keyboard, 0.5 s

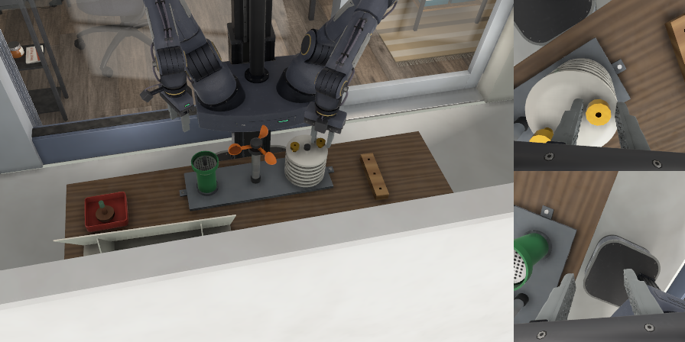R -218 1089 1092, 0 100 0, -63 0 78, 55. L 205 1126 1051, 0 100 0, 91 0 -41, 37. Base. Camera 1262, 1 77 64, 100 -1 0

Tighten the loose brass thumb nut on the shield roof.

L> r1 s1 q18
